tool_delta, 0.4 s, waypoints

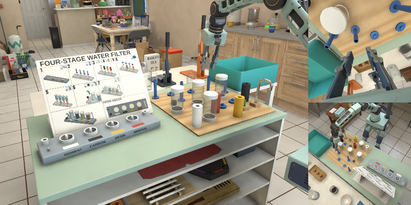R 260 327 1218, -8 96 28, -97 -1 -25, 40. Base. Camera 483, -1 39 92, 100 2 0

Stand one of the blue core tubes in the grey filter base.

R519499508500502500500
